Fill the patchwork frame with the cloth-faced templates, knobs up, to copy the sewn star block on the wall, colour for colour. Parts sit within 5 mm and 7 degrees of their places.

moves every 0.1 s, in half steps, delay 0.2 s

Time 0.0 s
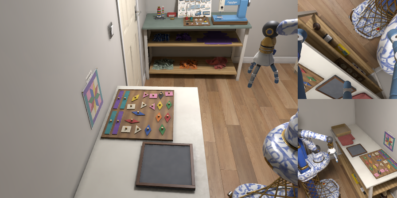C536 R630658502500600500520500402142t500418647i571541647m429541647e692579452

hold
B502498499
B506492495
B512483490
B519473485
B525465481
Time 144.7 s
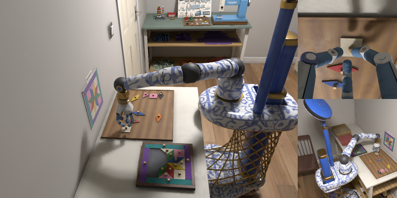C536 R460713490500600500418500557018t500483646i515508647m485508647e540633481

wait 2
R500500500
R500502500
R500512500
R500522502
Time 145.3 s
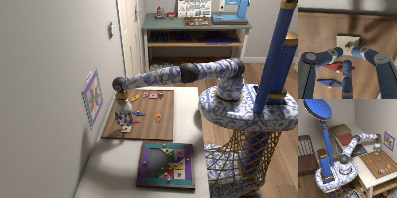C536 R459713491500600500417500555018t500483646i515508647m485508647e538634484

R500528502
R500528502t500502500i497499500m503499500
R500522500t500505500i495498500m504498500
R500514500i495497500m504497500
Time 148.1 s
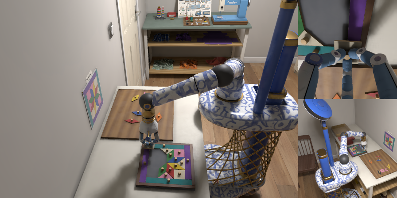C536 R493713452499600500416499554007t500488646i510506646m490506646e569625459

R513504485
R506500494
hold
hold
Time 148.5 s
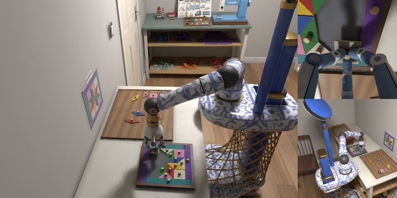C536 R498714447500600500415500553007t500488646i510506646m490506646e574625457

hold
R498508502m509494495
R498516502
R500518500
R500518500
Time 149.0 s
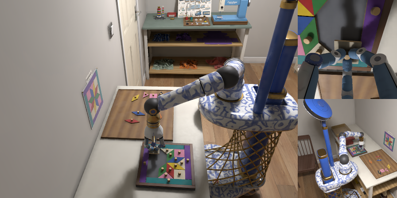C536 R497715447500600500415500553007t500488646i510506646m490505646e573625457

R500516500
R500512500
R500508502
R498504504
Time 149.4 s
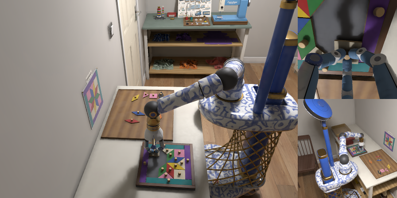C536 R497719447500600500415500553007t500488646i510506646m490505646e572627456

hold
R498502502
hold
hold
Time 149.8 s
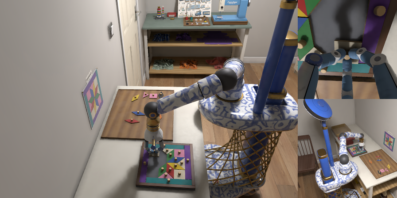C536 R497720447500600500415500553007t500488646i510506646m490505646e572627456

hold
Rt500504498i495497498m505497498
R500502500500498500500t500499500i499500500m501500500
Ri501500500m499500500
Rt500498500i501501500m499501500
R500500500t500498500i502501500m498501500
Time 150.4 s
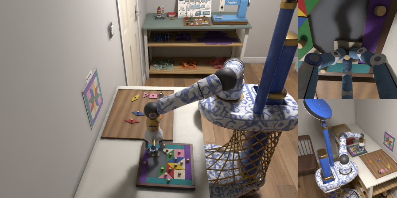C536 R497720447500600500415500553009t500487646i510506647m489506647e572628456

R500496500t500497500i503502500m497502500
R500490500i504502500
R500480500
R498474502t500499500
R494470508500496500500m499501500
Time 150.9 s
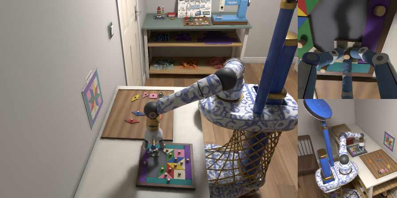C536 R497719447500600500415500553015t500484646i513508647m487507647e572627457

R487472527500488500500e494486508
R476478549500476500500e483486515
R461486576500464500500e463482528
R448492598500454500500e448482538
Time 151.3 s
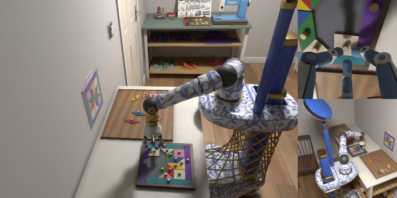C536 R496714450500600500413500549018t500483646i515509647m485508647e572624458

R441496613500446500500e438486547
R439498619500442500500e432490555
R437500621500442500500e430494561
R437500621502442500500e431498565
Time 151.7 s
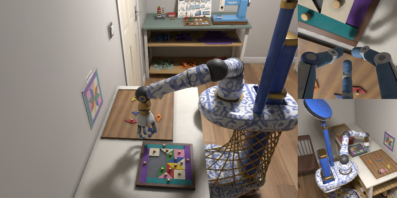C536 R484711472500600500401500514018t500483646i515509647m485509647e558620469

R442502610502446500500e436504563
R450504598500452500500e446508558
R461506578500462500500
R470506559500472502500
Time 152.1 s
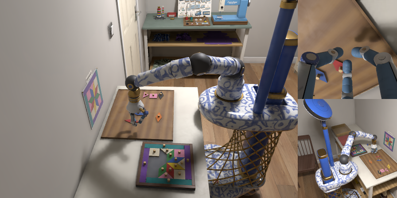C536 R473712494500600500402500478018t500483646i515509647m485509647e547620479

R481504535500482502500
R489502520500490502500
R496502508
R498500502502498500500
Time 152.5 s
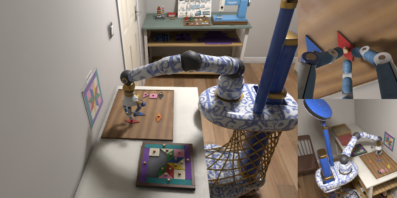C536 R467713507500600499410500457018t500483646i515509647m485509647e540622488

hold
R500500500500500500500
R502502500
R500512500
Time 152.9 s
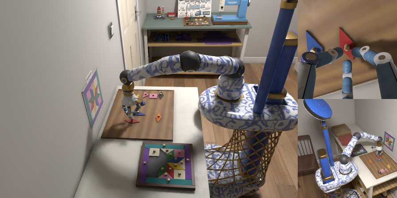C536 R466713508500600500411500455018t500483646i515509647m485509647e539622489

R500524500
R500530502
R500528502t500502500i498499500m502499500
R500522500t500505500i496497500m504498500
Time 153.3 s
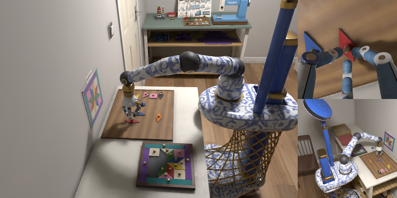C536 R466716508500600500411500455018t500483646i515509647m485509647e539623489

R500514500
Rt500505500i495497500m505497500
Rt500505500i495498500m505497500
R500500500t500501500i498499499m502499499
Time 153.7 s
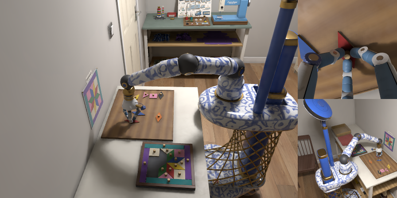C536 R466721508500600500411500455011t500487647i512506647m488507647e538626489

Rt500504497i494497496m506497496
Rt500507495i490494493m510494493
Rt500508495i489493493m511494493
R500498500i489494494
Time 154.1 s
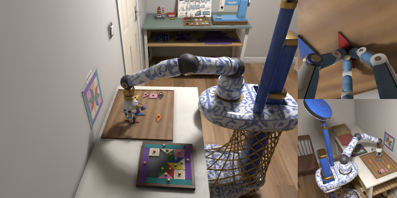C536 R466721508500600500411500455008t500488646i511506647m489506647e538626489

R500490500
R500480500
R502472498500502500500e510490494
R506470492500504500500
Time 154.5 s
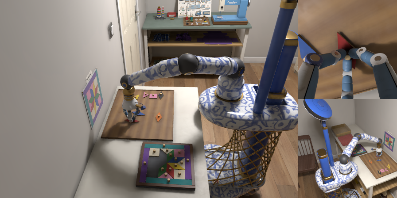C536 R466719508500600500411500455007t500489646i510505646m490506646e538625489

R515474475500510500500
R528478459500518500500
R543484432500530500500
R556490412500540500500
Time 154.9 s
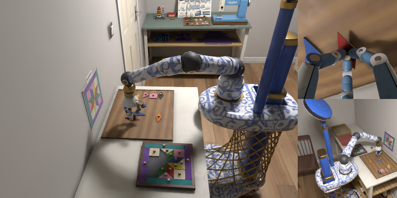C536 R468714504500600500408500460007t500489646i510505646m490506646e541622487

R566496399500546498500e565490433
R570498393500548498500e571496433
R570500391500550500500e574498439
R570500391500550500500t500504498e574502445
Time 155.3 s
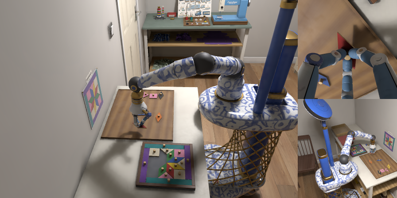C536 R482712483500600500400500493000t500492644i506503644m494504644e556618471

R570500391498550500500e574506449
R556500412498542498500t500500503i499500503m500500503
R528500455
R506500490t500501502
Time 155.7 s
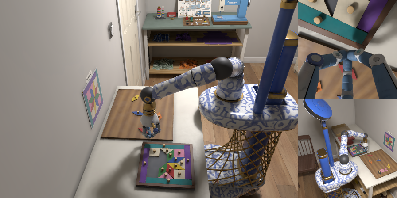C536 R495712463499600500403499524000t500492644i506503644m494504644e568619463

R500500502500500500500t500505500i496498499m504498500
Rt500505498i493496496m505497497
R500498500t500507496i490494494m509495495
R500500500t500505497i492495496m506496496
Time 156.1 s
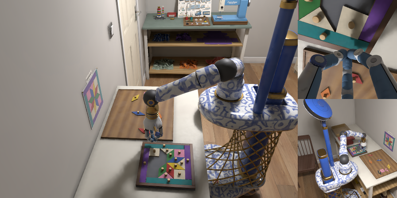C536 R497712459500600500405500530000t500492648i507504648m493504648e572619460

R498500508500496500500
R493500518500492500500
R483500537500484500500i493496496m506497497
R474502557500474500500
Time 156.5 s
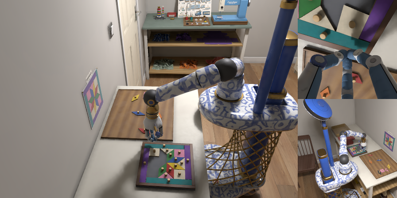C536 R496712461500600500404500527000t500493647i506503648m493504647e571619461

R467502575500466500500t500503498i495497497m504498498
R463502586500460500500t500497499i502501498m498501499e453492534
R465502579500464500500t500491499i508505499m493504499e457496532
R473502565500472500500t500491500i509506500m492505500e465498527
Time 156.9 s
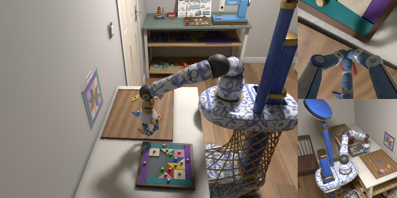C536 R490713476500600500400500504000t500492647i506503647m493504647e563616467

R482500543500480500500i507504500
R491500524502488500500i504502500
R496500510502494500500
R498500504
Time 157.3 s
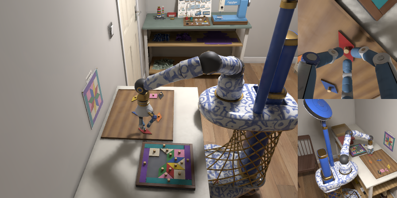C536 R486713486500600500401500488018t500483647i514508647m485508647e557616472

hold
hold
R500512500
R500524500
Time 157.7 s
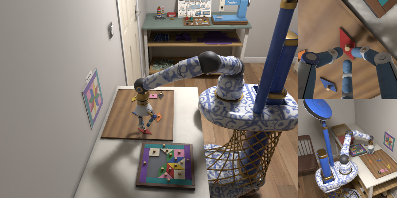C536 R485713486500600500401500487019t500483647i515509646m485509647e557616472

R500530502
R500528502t500503500i498499500m503498500
R500522500t500506500i496498500m505497500
R500514500
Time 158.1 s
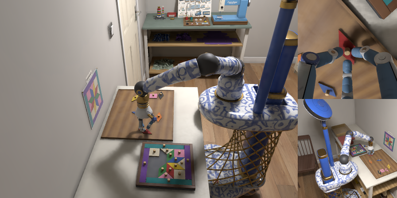C536 R485719486500600500401500487018t500483647i515509646m485508647e555618472

R500506500t500506500i496498500m505497500
Rt500506500i496497500m506497500
Rt500502498i497498498m503498498
Rt500505496i493496495m507496495
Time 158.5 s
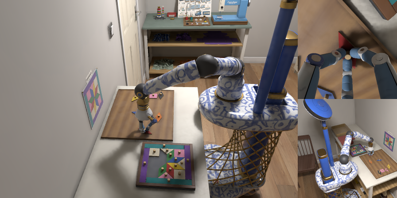C536 R485721486500600500401500487009t500489648i512507647m490506648e555619472

Rt500508494i489494493m511494492
Rt500509495m511494493
R500498500
R500490500
